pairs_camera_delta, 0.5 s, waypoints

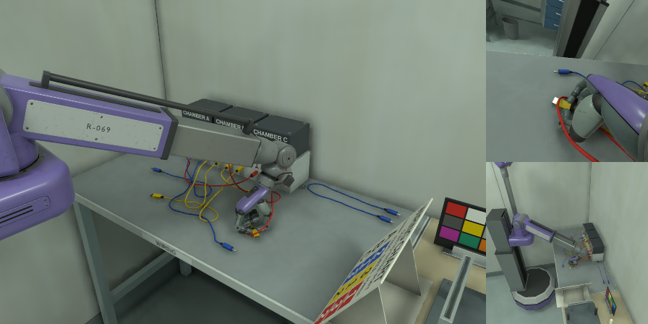R 32 198 1069, 16 97 20, -96 20 -20, 0, tips 17 34 104, 19 60 103, 7 33 78, -8 29 71, -16 30 61. Base. Camera 1423, -2 -89 -46

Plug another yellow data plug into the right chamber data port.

position x=-10 y=-23 z=+23 rotation rx=+0.3 ry=+0.4 rz=+0.4 grip=+1 thumb thumb_x=+1 thumb_y=+4 thumb_z=-2 index index_x=+1 index_y=-4 index_z=-2 middle middle_x=+0 middle_y=-1 middle_z=-7 ring ring_x=+0 ring_y=-1 ring_z=-6 little little_x=+0 little_y=+1 little_z=-3 | base forward=+0 left=+0 turn_left=+0.0
